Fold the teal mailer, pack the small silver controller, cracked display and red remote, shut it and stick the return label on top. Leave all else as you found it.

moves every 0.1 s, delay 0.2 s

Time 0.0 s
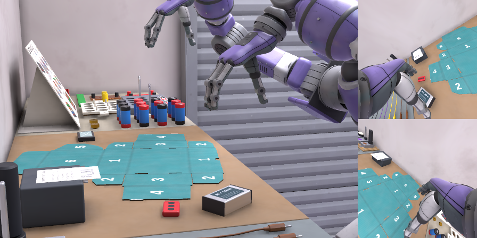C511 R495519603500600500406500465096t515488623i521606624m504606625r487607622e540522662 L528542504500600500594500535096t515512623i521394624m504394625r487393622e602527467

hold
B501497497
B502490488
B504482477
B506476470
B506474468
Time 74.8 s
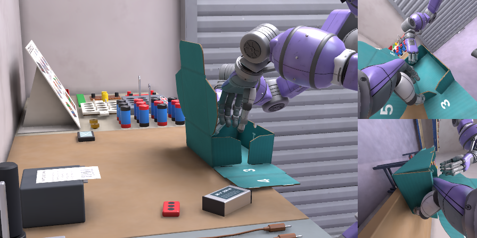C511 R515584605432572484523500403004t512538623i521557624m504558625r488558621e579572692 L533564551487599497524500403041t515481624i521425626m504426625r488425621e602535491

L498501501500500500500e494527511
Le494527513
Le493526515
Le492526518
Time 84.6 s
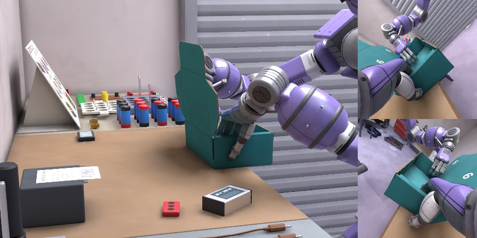C511 R520587602491599494526497403055t515512624i521582625m504582625r488582622e563564676 L530582550472596506523513403005t515463622i521444623m504444623r488443620e607574507

Lt504472487i499514494m500508497r501505498
L499502502496499505500t504470486i499515493m500509496r501506498
L500508503488496514500t503473488i500513495m501508497r501505498
R500507501 L501513504484495522500t503476490i500511496m501507497
R500497502 L502517503487497527500t502479492i500509497m501506498
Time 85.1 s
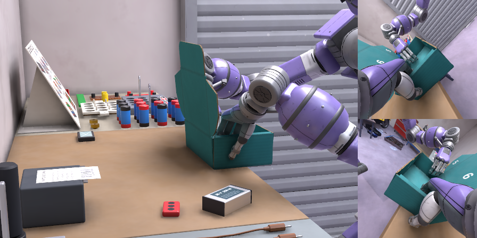C511 R520587602491599494526497403055t515512624i521582625m504582625r488582622e563564676 L530582550466594501523509403004t515463623i520445623m504444624r488444620e610575506

R501482503 L502518502491500526500t502481493i499508497e539524500
R501462504i500498500 L502517501494500518500t504480493m500504499r500501500
R501453508i499494500 L501514501497500510500t505481493
R502452511 L499514500498500504500i499507497r500501500
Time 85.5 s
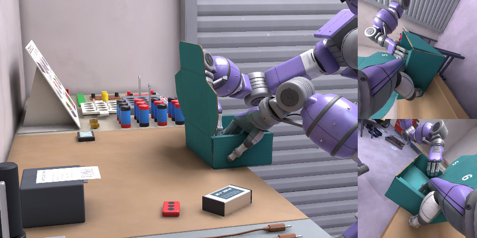C511 R520581604490599497526499403059t515512624i522589626m504582625r488582622e561561676 L530584551434574484525502403004t512464623i521445624m504444624r488444620e623582505

R503457522501504497500 Lt505482493
R503470540501512493500i500498499 Lt505482494m500504498
R501481555501517492500 Lt505483494
R497489561501519494500i500499500 Li500507498
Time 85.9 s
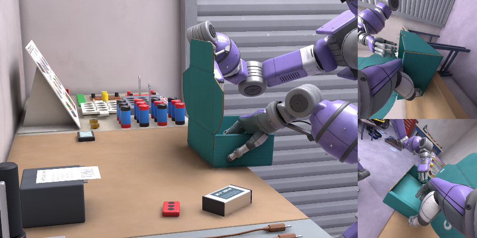C511 R522561612493600498521500402056t515512624i521583626m504582625r488582622e560552682 L530584551431570483526502403004t512463623i520445624m504444625r488443621e624583505

R493493560501519496500
R489495559500518498500
R490497545500514499500
R494499521
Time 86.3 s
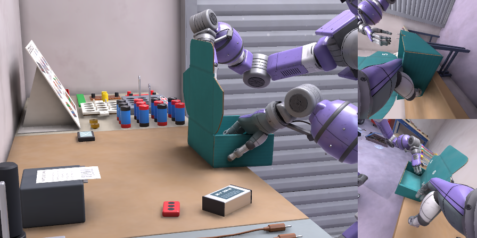C511 R521556638500600499492499400055t515512624i521582625m504582625r488582622e570549699 L530584551431571483526502403005t512463623i521445624m504444624r488443621e624583505

hold
R498501499
hold
hold
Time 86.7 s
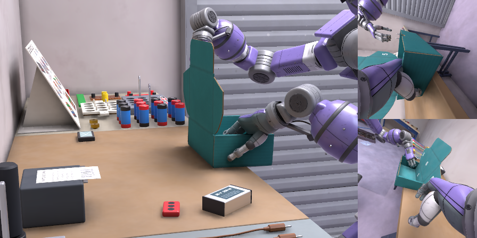C511 R519555647501600499483499401055t515512624i521581626m504582625r488582622e572548701 L530584551431571483526502403005t512463623i521445624m504444624r488443621e624583505

L495510498501501494500
L492505497503502486500
L491500498503503484500
L493497498503503485500
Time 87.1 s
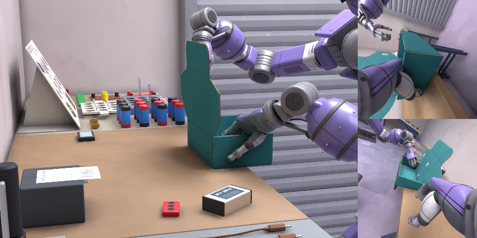C511 R519555647500600500484500401055t515512624i521581626m504582625r488582622e572548701 L529584551439578486524502403005t512463623i521444624m504443624r488443621e619580505

L496498499502501491500
hold
hold
hold
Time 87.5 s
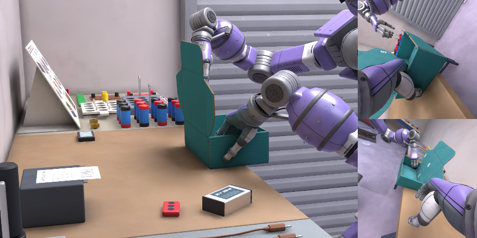C511 R519555647501600500484500401055t515512624i521581626m504582625r488582622e572548701 L528583550451586490522501402005t513463623i521443625m504443624r488443621e612576505

hold
Lt503484494
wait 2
Lt502490497i500506497m500503499r500501500e500495495
L500500500e502485485
Le502478479
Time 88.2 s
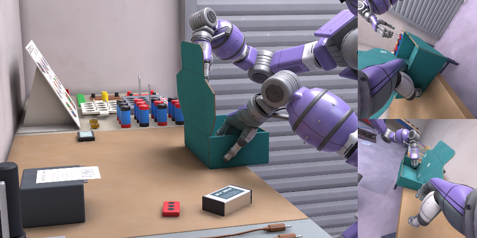C511 R519555647501600500484500401055t515512624i521581626m504582625r488582622e572548701 L528583550450586490522501403005t513463623i521443625m504443624r488443621e612576505

Re502497503 Lt502488496e502475479
Lt502489496i499505498m500502499e502474480
R500500500 Lt502487496i499507498m500503499e501475483
Lt502490497i499506498e501480487
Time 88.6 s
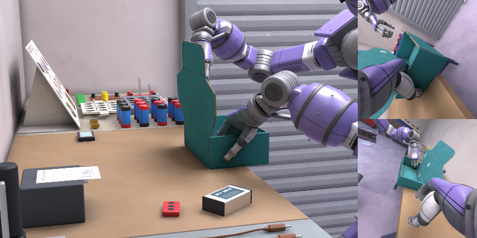C511 R519555647501600500484500401055t515512624i521581626m504582625r488582622e573547702 L528583550450586489522501403005t513463623i521443624m504443624r488443621e613565495

Li500506498
hold
hold
Lt501489497 B503501500
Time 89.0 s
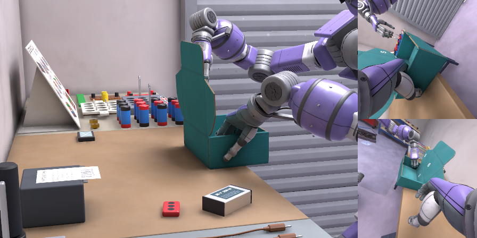C511 R519556647501600500484500401055t515512624i521581626m504582625r488582622e572547702 L528583550451586490522501403005t513463623i521443625m504443625r488443622e613560492

B513504500
L500501499 B527509500
B540513500
B549517500
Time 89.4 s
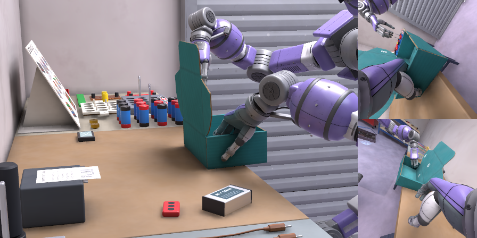C511 R516555646500600499484499401055t515512624i521581626m504582625r488582622e571547701 L525583549450586490522501403005t512463624i521443624m504443625r487442622e611560491

B554518500
B555518500
Lt502487495i499507497m501504498r500503499 B552517500
Lt501489496i499506498m501504499r500502499 B545515499
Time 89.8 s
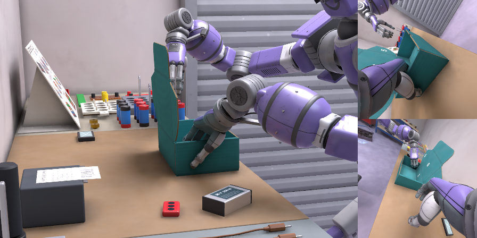C511 R493556631501600500484500401055t515512624i521581626m504582625r488582622e547547686 L502583534450586490522501403005t512463624i521443624m504443625r487442622e588560476

Lt502488496 B533511499
Lt502486495i500508497m500504499 B521507500
Lt501489496i500506498
hold
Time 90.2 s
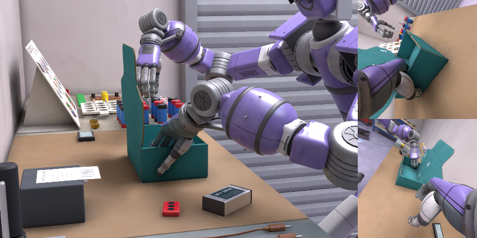C511 R479556623501600500483500401055t515512624i521581626m504582625r488582622e535547678 L488583526451586490522501402005t512463623i520443625m505443625r487443621e575560469

Lt501488496i500507498
Lt501489497i500506498
hold
L499500500t501489496
